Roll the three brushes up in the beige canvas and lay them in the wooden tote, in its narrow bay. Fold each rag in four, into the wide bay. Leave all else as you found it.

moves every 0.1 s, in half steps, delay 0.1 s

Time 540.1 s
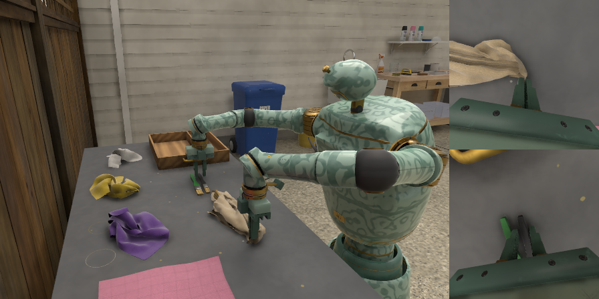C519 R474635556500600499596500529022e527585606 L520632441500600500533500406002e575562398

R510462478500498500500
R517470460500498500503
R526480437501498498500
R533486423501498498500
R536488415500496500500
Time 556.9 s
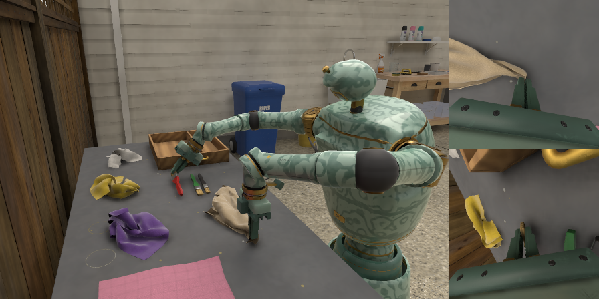C519 R446633555440577479572564526007e534591614 L520632441500600500533500406002e575562398

R500504500
R500504500
R502504501
hold
R502500501
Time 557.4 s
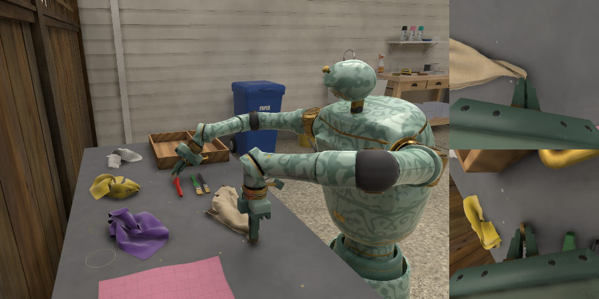C519 R446634555440577479572564526007e534591614 L520632441500600500533500406002e575562398

hold
hold
R503498499500502500505
R503498499500502500510
R506494500
R509492504
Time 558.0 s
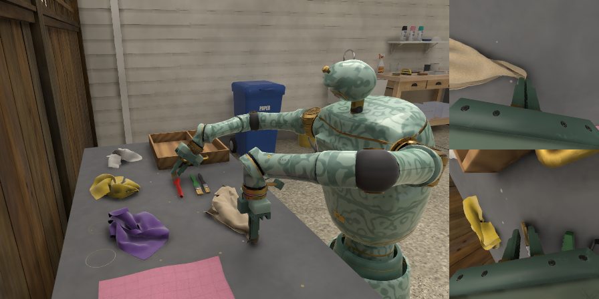C519 R446635555439577479573564525017e534591614 L520632441500600500533500406002e575562398

R513488505
R515488506
R516488504
R516488504500500500503
R520484497500504494500
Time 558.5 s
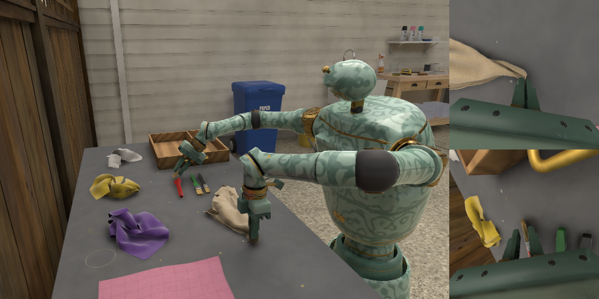C519 R450632556439577479573564525019e536590617 L520632441500600500533500406002e575562398

R525482486500508489503
R530478471499512480500
R535476464499516474500
R537474458498520471500
R538474457499520470505
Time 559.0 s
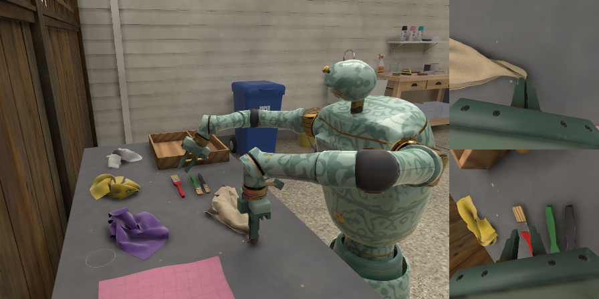C519 R457627550450585485583553517022e533588614 L520632441500600500533500406002e575562398

R539474455499520470500
R539474455499520470500
R539476453499522470500
R541480449500524472500
R539486442500526477500e473468451
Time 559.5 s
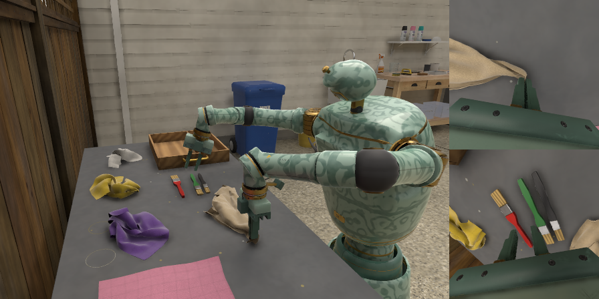C519 R467621539471595491596529499027e525583603 L520632441500600500533500406002e575562398

R539492438499528480503
R539496436497532484500
R541498432499532485500
R539498431499532487500
R538498433499532487500
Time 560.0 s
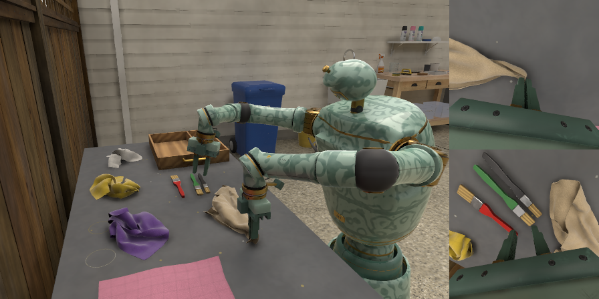C519 R477619522485599497595514473030e518576590 L520632441500600500533500406002e575562398

R538500433499532487500
R534500438499528487500
R526498454499522491500
R518498470498514493500
R510498485
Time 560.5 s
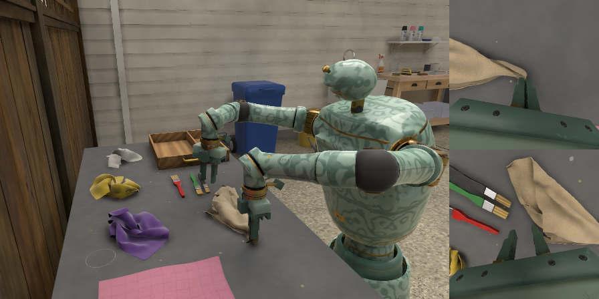C519 R485620508494600499586505450030e515571576 L520632441500600500533500406002e575562398

hold
R502498501500502500500
hold
hold
R501502496
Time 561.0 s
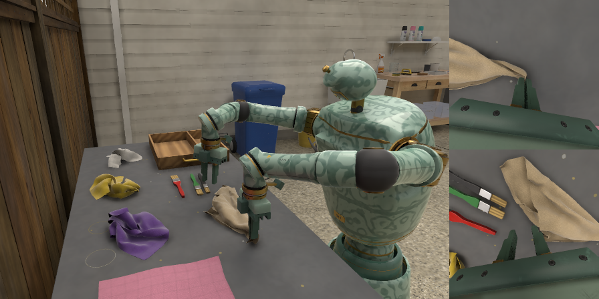C519 R486619506495600499585503448030e515570574 L520632441500600500533500406002e575562398

R501504487500502500500
R503506475501508498500
R503508463501512498500
R504510455499514497500
R505512448499516497500
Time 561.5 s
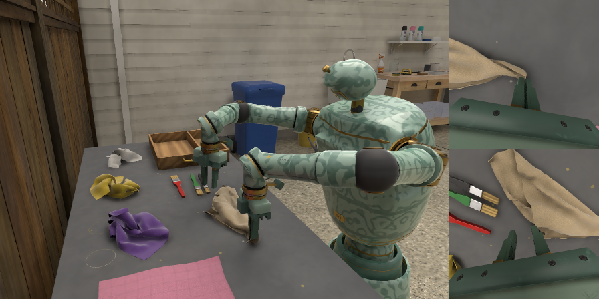C519 R487621500497600499582502443030e514571569 L520632441500600500533500406002e575562398

R505512446501518498500
R505514446501518498500
R506512451499516497500
R505510459499512497500
R502506471500508500500
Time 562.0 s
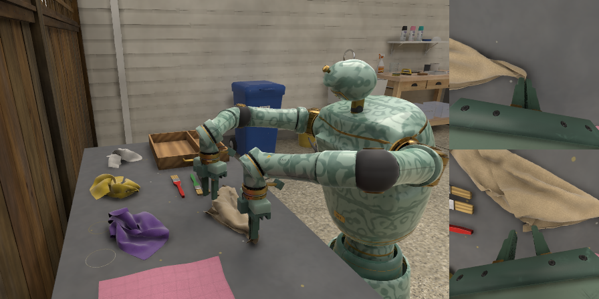C519 R488625486500600500572500431030e514572553 L520632441500600500533500406002e575562398

R503504482500506500500
hold
hold
hold
R501502498
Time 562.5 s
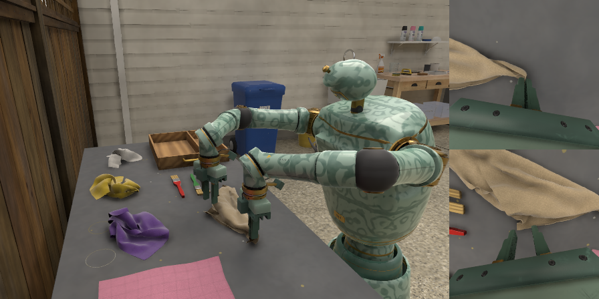C519 R488626484500600500570500429030e515572551 L520632441500600500533500406002e575562398

R501506496
R505514493
R505520491500500500497
R506524489
R505526491
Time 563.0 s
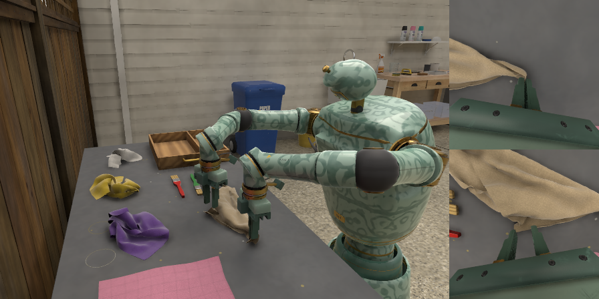C519 R489629482500600500570500429027e515574550 L520632441500600500533500406002e575562398

R505526493
R503522497
R503518499
R502516501
R502512501
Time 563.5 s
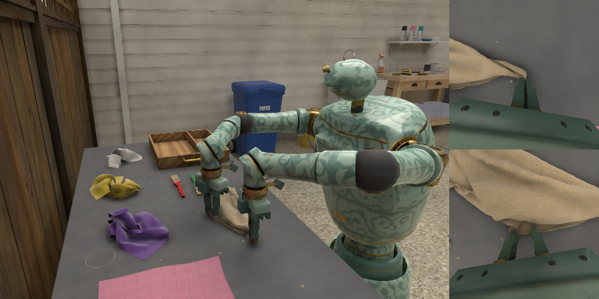C519 R489636481500600500570500429027e515578548 L520632441500600500533500406002e575562398

R502506501
hold
R500500500
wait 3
R502502501
hold
R502504501
hold
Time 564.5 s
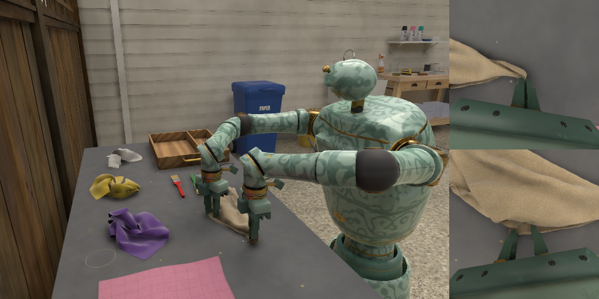C519 R490637481500600500570500429027e515579548 L520632441500600500533500406002e575562398

hold
R500504500
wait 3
R502504501500500500493
hold
hold
R500500500
